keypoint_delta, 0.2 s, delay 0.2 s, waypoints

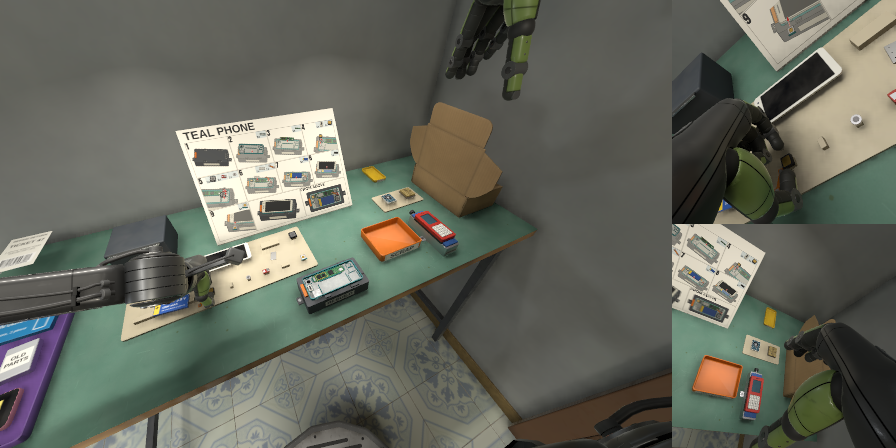R 185 65 353, 0 100 0, -17 0 99, 96, tips 15 -12 123, 21 106 124, 4 106 125, -13 107 122, -28 104 102. L -283 470 291, 0 100 0, 46 1 -89, 12, tips 17 -28 107, 17 -66 108, 7 -44 74, -10 -40 66, -22 -39 59. Base. Head -10 42. Camera 484, 0 67 74, 100 0 0

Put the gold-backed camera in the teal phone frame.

R500500500500500500500500500 L500503500498500505502500497t500500500i500500500m500500500r500500500l500500500 B500500500
